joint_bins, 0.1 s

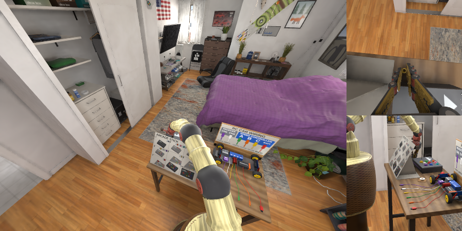R joints -14 58 21 55 29 38 97, 780 278 44, 9 33 -94, 97 -25 0, 13. Torso joints 261. Base. Camera 67 195 1021, 75 0 -66, 0 -100 0

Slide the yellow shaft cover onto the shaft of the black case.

130 123 127 131 126 130 132 19 128 128 128 128
